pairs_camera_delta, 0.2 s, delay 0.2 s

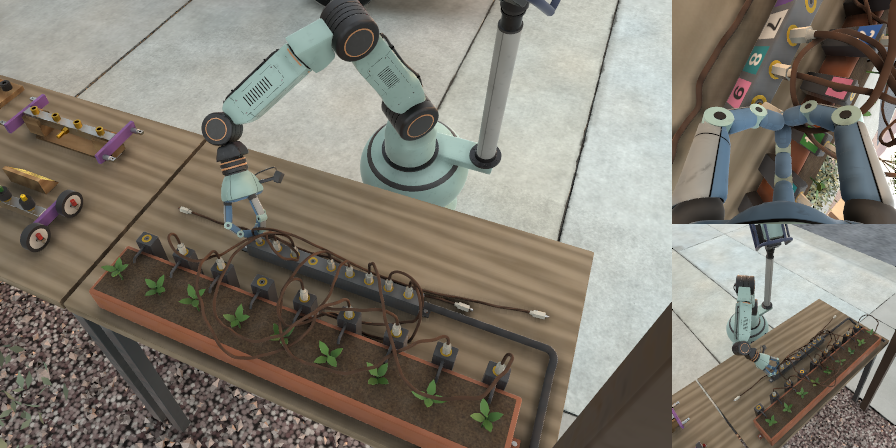R -185 27 1257, 27 95 16, -35 25 -90, 2, tips 0 -8 130, 10 2 133, -9 4 133. Base. Camera 1908, -3 -64 -77

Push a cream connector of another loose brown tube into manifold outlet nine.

position x=-2 y=+11 z=+5 rotation rx=+1.9 ry=-2.2 rz=+1.2 grip=-2 thumb thumb_x=+0 thumb_y=+2 thumb_z=-1 index index_x=-9 index_y=-3 index_z=-6 middle middle_x=+8 middle_y=-3 middle_z=-6 | base forward=+0 left=+0 turn_left=+0.0
